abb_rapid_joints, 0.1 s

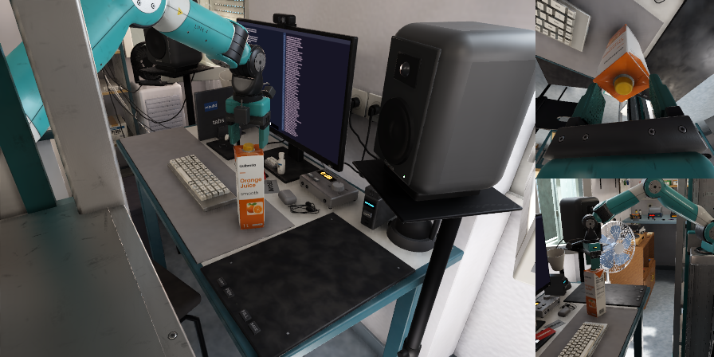R joints 67 48 76 0 56 165, 454 -616 254, 0 0 -100, -78 -63 0, 65. Torso joints 724. Camera -254 -234 594, 74 -46 -49, -52 -85 0
MoveAbsJ [66.5,47.7,75.8,-0.1,56.5,164.8], vmax, fine, tool0;
g_MoveTo 65.3;
Set_torso [724.0];

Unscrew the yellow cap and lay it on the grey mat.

MoveAbsJ [66.5,47.6,75.9,-0.1,56.4,165.1], vmax, fine, tool0;
g_MoveTo 63.8;
